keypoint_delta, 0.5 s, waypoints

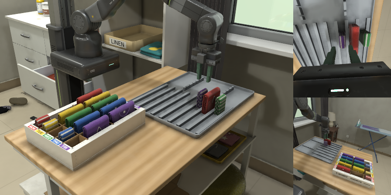R 243 495 1158, 0 100 0, 75 0 -66, 34. Base. Camera 638, 0 45 89, 100 -1 0

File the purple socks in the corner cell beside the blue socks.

R501563499 B500500500
